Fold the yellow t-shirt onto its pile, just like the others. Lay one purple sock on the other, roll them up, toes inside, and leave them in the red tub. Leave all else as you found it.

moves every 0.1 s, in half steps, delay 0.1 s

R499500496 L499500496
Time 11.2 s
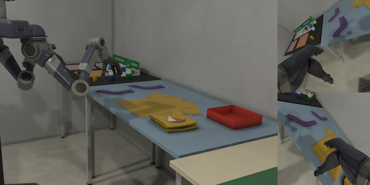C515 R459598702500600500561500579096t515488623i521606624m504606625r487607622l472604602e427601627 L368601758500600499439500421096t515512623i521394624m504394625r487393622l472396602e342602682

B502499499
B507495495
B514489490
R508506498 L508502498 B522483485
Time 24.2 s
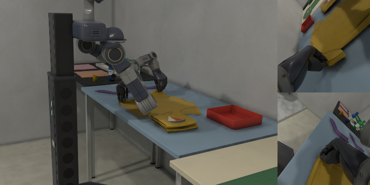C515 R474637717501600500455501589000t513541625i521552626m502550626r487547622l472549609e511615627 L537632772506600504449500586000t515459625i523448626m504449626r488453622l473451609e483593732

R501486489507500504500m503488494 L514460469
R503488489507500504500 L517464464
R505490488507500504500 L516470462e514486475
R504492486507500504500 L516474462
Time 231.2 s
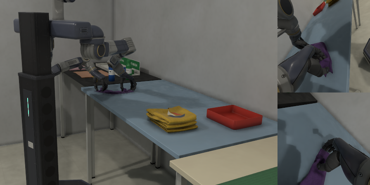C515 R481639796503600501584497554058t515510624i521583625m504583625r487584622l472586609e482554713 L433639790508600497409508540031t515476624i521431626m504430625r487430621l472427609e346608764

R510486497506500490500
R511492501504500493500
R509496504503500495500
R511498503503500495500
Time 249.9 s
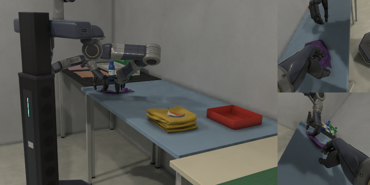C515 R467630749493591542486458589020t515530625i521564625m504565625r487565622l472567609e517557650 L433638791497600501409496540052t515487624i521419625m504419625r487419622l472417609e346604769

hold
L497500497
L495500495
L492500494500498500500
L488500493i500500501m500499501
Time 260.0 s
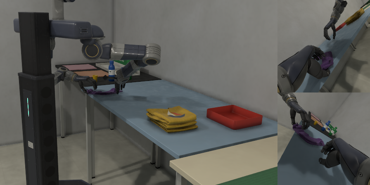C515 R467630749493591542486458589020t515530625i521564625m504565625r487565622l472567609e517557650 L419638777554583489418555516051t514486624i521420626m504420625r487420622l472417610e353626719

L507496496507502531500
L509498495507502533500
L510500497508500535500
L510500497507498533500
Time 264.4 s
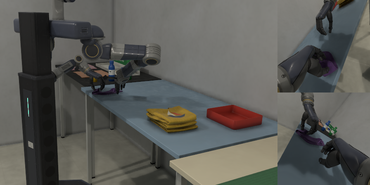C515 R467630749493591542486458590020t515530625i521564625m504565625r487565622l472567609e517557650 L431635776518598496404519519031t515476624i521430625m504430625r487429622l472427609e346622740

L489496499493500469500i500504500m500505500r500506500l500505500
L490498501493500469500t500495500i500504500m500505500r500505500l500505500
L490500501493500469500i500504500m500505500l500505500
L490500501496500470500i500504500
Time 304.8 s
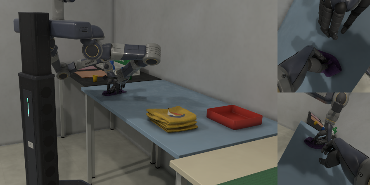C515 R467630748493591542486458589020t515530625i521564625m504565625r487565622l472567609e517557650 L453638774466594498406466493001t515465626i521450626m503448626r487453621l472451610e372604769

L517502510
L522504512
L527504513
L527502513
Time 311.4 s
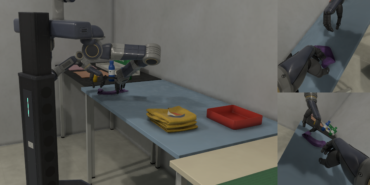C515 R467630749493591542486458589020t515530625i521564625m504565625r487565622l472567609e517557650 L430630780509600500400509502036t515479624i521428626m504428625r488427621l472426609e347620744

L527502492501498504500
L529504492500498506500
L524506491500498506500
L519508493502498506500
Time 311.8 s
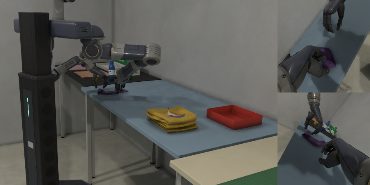C515 R467630749493591542486458589020t515530625i521564625m504565625r487565622l472567609e517557650 L436631779505600500400505501035t515479624i521428626m504428625r488427621l472426609e349619748

L513512494500498506500
L509516495500498506500
L507518496500498506500
L503518497500498508500
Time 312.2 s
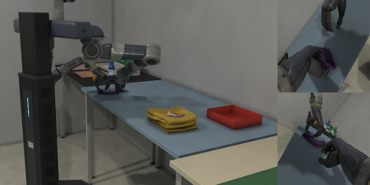C515 R467630749493591542486458589020t515530625i521564625m504565625r487565622l472567609e517557650 L439634778500600500400500499035t515479624i521428626m504428625r488427621l472426609e351618751

L499516498500498508500
L497514497502500506500
L493512498501500504500
L489506499499500502500
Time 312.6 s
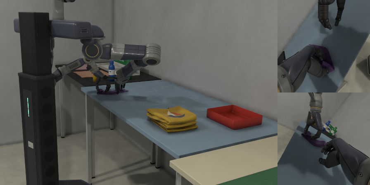C515 R467630749493591542486458589020t515530625i521564625m504565625r487565622l472567609e517557650 L438638777494600500400494499036t515479624i521428626m504428625r488427621l473426609e352618752

L487502499
L487500499
L485498498e489500499
L485498498
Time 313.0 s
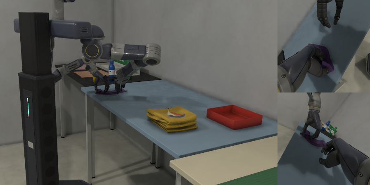C515 R467630748493591542486458589020t515530625i521564625m504565625r487565622l472567609e517557650 L436638777493600500400493499035t515479624i521428626m504428625r488427621l472426609e351618750

L485498500
L487494499
L491490498501500498500
L491488498501500496500
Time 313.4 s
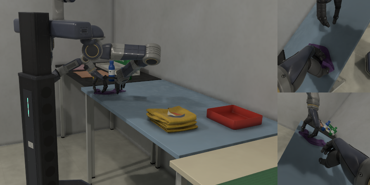C515 R467630749493591542486458589020t515530625i521564625m504565625r487565622l472567609e517557650 L433637777494600500400494499035t515479624i521428626m504428625r488427621l472426609e349619749

L489488499501500496500
L487488499501500496500
L487490497501500496500
L485492498500500494500
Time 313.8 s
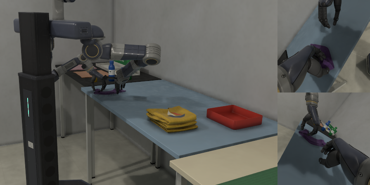C515 R467630749493591542486458589020t515530625i521564625m504565625r487565622l472567609e517557650 L431635777497600501400497498035t515479624i521428626m504428625r488427621l472426609e348619747

L483494499498500494500
L483494499498500494500
L483496499500500494500
L487498499501500496500
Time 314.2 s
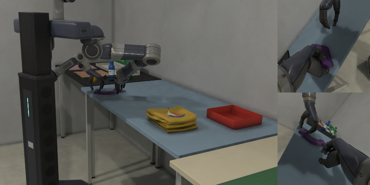C515 R467630749493591542486458589020t515530625i521564625m504565625r487565622l472567609e517557650 L428634777502600500400502498035t515479624i521428626m504428625r488427621l472426609e347621742

hold
hold
L499500498
hold
R494498510 L500498500t500508500i500491500m500491500r500492500l500493500
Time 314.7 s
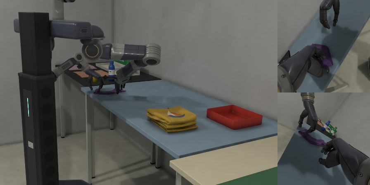C515 R467630749493591542486458589020t515530625i521564625m504565625r487565622l472567609e517557650 L427634777503600500400503498035t515479624i521428626m504428625r488427621l472426609e346622740

R489498526 L501496502500502500500t500517500i500483500m500484500r500483500l500486500
R487500541500502500500 L499498504i500484500m500484500r500486500l501487500
R484500552500504500500 L499498504r500490500
R479498560 L499498504
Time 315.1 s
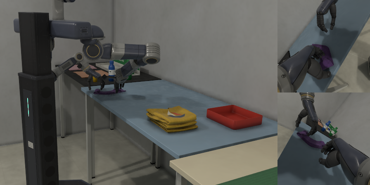C515 R465630756493591542487458590020t515530625i521564625m504565625r487565622l472567609e517556657 L427634778503600500400503499066t515494625i521412626m504413626r488413621l473412609e346621741

R477498565500502500500e481490582 L499498502500502500500l500499500
R477500565502504499500 L499500502
R475500561 L499502502499502498500l499498499
R474502557 L498504501
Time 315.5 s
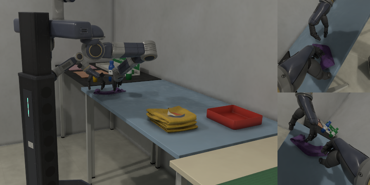C515 R460630770494591542489458590020t515530625i521564625m504565625r487565622l472567609e513555674 L427634779503600500400503500070t515496624i521411626m504411626r488410622l473410609e346621742

R473506551 L498506501501502498500
R474512542e471506554 L496506501l500501501
R480516533e478506539 L496506499
R489516520e487516520 L496508499
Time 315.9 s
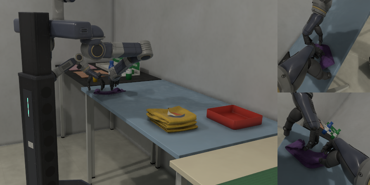C515 R454633781495590542489457590020t515530625i521564625m504565625r487565622l472567609e507556687 L427635780505600500400505502070t515496624i521411626m504411626r488410622l472409609e346621741

R496516507500500500500e493524506 L494508500l500499500
R501514502 L495506497
R499512498 L497506497
R499512498 L498508499
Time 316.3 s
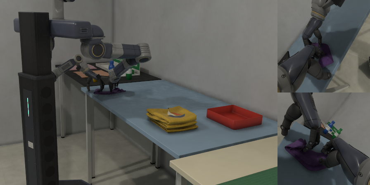C515 R453636784495591542489458590020t515530625i521564625m504565625r487565622l472567609e505560690 L426637780505600500400505502070t515496624i521411626m504411626r488410622l472410609e346622739

R500510500 L498510499
Rt500499500 L499508498
R499502498
hold
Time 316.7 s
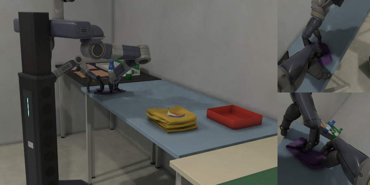C515 R453638784495591542489458590018t515531624i521564625m504565625r487565622l472567609e505562689 L426639780505600500400505502070t515496624i521411626m504411626r488410622l472410609e346622737

Rt499497500
R499502498t499496501
hold
R499502498t499496501 L498498499
Rt499495501 L493498498
L489498499
L487498499
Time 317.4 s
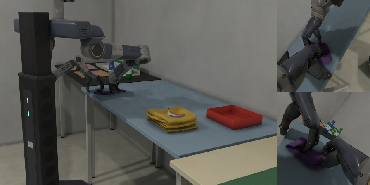C515 R453638784494591542489457590018t515531624i521564625m504565625r487565622l472567609e505562689 L425639780505600500400505502070t515496624i521411626m504411626r488410622l472410609e346622737

Rt500494501 L487498499
L489498499
L487498497
Rt500494501 L487500497
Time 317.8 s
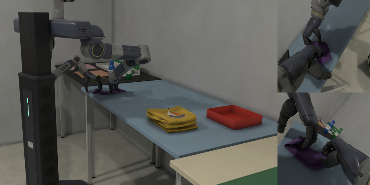C515 R453638784495591542489457590019t515531624i521564625m504565625r487565622l472567609e505562689 L422638780505600500400505502070t515496624i521411626m504411626r488410622l472410609e346623735

L487500499
Rt500494501 L485498500
Rt500493501 L487498497
hold
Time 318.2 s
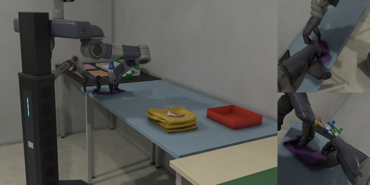C515 R453638784495590542489457590019t515530624i521564625m504565625r487565622l472567609e505562689 L419638780505600500400505502070t515496624i521411626m504411626r488410622l472410609e346623733

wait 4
L501500498
Rt499493502
L499500498499502498500
hold
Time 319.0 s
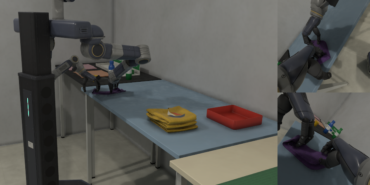C515 R453638784495590542489457590020t515530624i521564625m504565625r487565622l472567609e505562689 L419638780505600500400505502070t515496624i521411626m504411626r488410622l472410609e346624732

L500498500500500500500
L499498498
L493500498
L487500499
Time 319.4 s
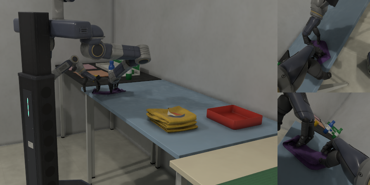C515 R453638784495590542489457590020t515530625i521564625m504565625r487565622l472567609e505562689 L419638780505600500400505502070t515496624i521411626m504411626r488410622l472410609e346624732

L485500500499500498500
Rt500492501 L485500500
L485500498e496504493
L485500498e496504493
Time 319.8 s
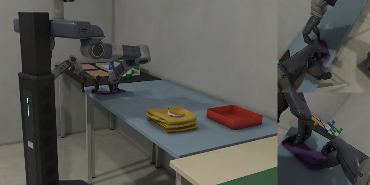C515 R453638784495590542489457590020t515530625i521564625m504565625r487565622l472567609e505562689 L416639780506600500400506502070t515496624i521411626m504411626r488410622l472410609e347624730

L485500500502500499500e500502492
L485500500
L491500498500500500500
Rt499492500
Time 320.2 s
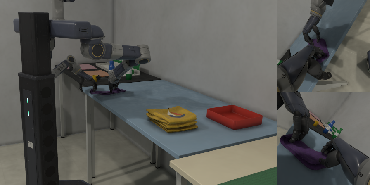C515 R453638784495590542489457590020t515529625i521564625m504565625r487565622l472567609e505562689 L413639780507600500400507502070t515496624i521411626m504410626r488410622l472410609e347625727

hold
hold
L498496499500498500500
L495492497
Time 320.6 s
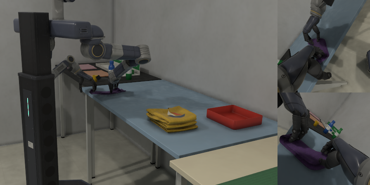C515 R453638784495590542489457590021t515528624i521564625m504565625r487565622l472567609e505562689 L413639780507600500400507502070t515496624i521411626m504410626r488410622l472410609e347625727

Rt500494502 L495492497500498500500
L496496499500498500500
L493500498500496500500
L493502498
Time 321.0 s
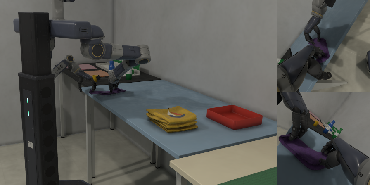C515 R453638784495590542489457590021t515529624i521564625m504565625r487565622l472567609e505562689 L412638780507600500400507500070t515496624i521411626m504411626r488410622l472410609e347625727

L493502498
L491504498
L491506498
Rt500494501 L491508498
